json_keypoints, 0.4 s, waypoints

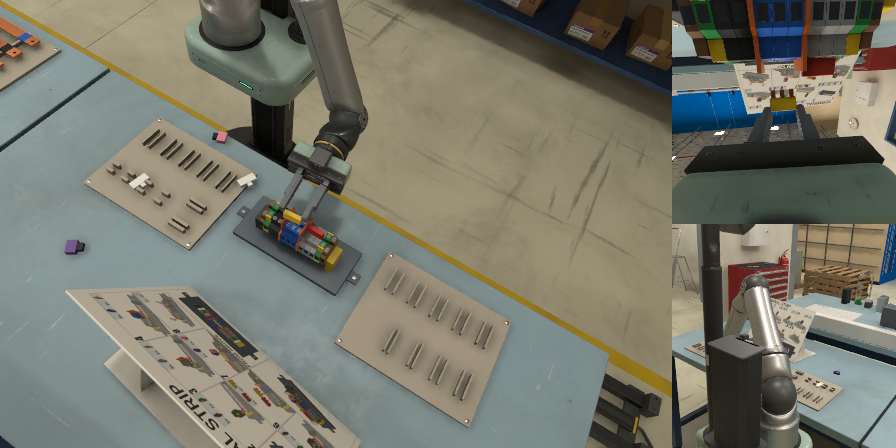R 439 458 144, 98 11 -14, -11 99 -3, 34. Base. Camera 811 676 840, -48 -18 -86, -52 85 12
{"arm": {"points": [321.0, 445.3, 160.8, 442.2, 431.2, 144.8, 436.1, 485.1, 143.1]}, "base": [0.0, 0.0, 0.000]}

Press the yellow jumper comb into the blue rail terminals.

{"arm": {"points": [298.8, 454.6, 133.2, 418.5, 445.7, 122.7, 418.3, 465.9, 122.7]}}
